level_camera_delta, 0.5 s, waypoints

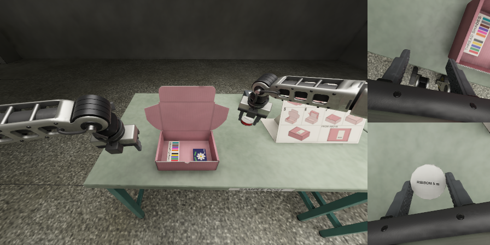R 300 397 443, 14 96 24, 86 0 -51, 55. L -191 366 261, -2 96 27, 100 0 9, 61. Base. Head 0 43. Camera 528, 0 68 73, 100 0 0

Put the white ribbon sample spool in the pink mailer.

R431469427500480500496 L500500500 B500500500 E500499
